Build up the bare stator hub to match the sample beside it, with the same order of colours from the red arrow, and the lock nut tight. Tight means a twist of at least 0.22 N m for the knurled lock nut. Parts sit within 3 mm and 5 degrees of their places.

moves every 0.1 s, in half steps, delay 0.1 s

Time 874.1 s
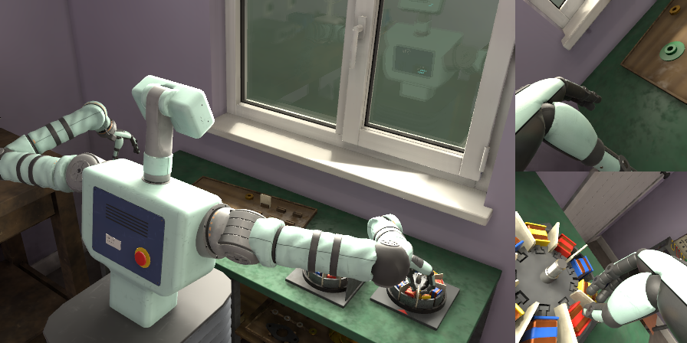C530 R612738515507600498593493464010t513528605i521551606m505551605e568670456 L395705636500600500442500419081t513510603i518411604m503410605e326679572

R498448499
R495444503500498500500t500498500i499502500m500502500
R481456523500492500500t500496500i499504500m500504500
R465470542500486500500
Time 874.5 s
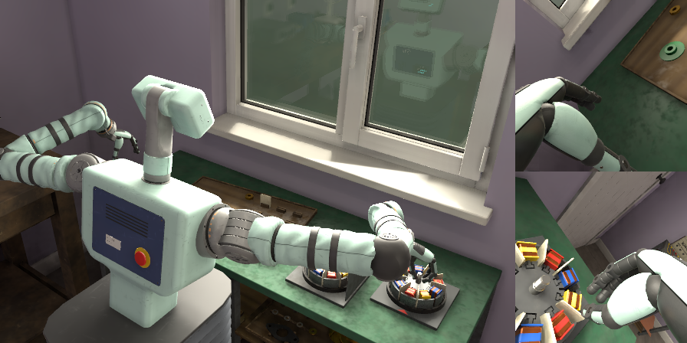C530 R610727517507600498594492466013t513526605i520553606m505552605e568665455 L395705636500600500442500419081t513510603i518411604m503410605e326679572

R451464560500480502500
R441452570500476502500
R438448573500476502500
R438452573500476502500
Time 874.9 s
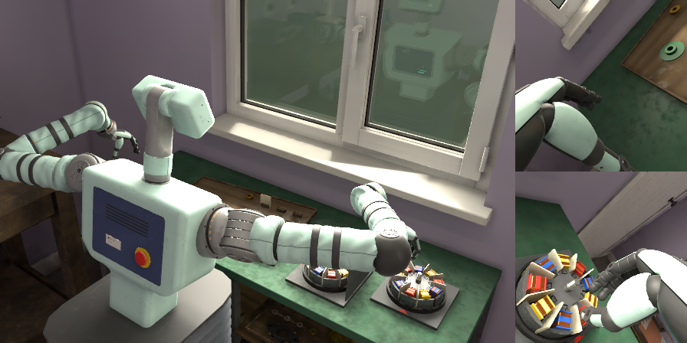C530 R598718532507600499598493482018t513524605i520555606m505555605e570667461 L395705636500600500442500419081t513510603i518411604m503410605e326679572

R436468576500474502500
R433488579500472502500
R432498581500472502500
R433500580500472502500
